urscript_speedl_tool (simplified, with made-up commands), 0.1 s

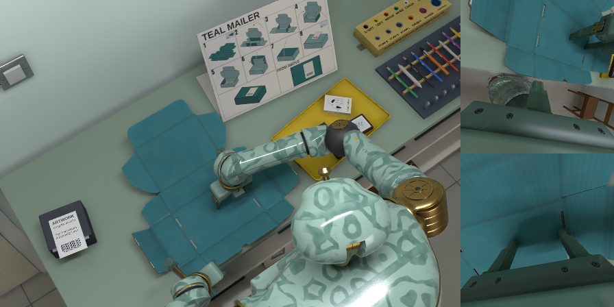R -8 1555 658, -2 100 3, 84 0 55, 84. L -65 1492 419, 16 86 49, 75 -43 50, 0. Base. Camera 1570, -1 89 46, 100 1 0

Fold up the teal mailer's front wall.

right: speedl(in_tool([0.000, 0.000, 0.000, 0.00, 0.00, 0.00]), a=5)
right: rq_move(61)
left: speedl(in_tool([-0.107, 0.099, 0.113, -0.20, -0.14, -0.06]), a=5)
left: rq_move(255)
set_base([0.000, 0.000, 0.00])
